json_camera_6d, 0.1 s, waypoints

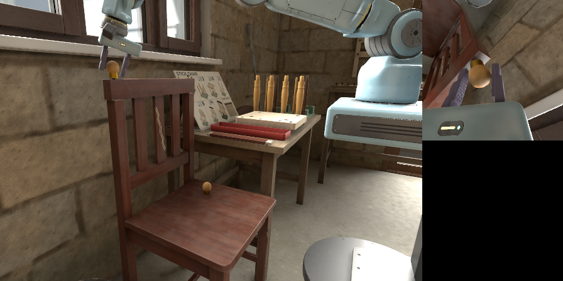R -286 -199 680, -33 92 20, -82 -17 -55, 43. Camera 892, 1 -97 -25
{"arm": {"position": [-0.286, -0.199, 0.680], "rotation": [0.471, 0.346, -0.812, -0.819, -0.172, -0.548], "gripper": 0.043}}

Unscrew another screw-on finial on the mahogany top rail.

{"arm": {"position": [-0.287, -0.204, 0.695], "rotation": [-0.288, 0.172, -0.942, -0.898, -0.391, 0.203], "gripper": 0.043}}
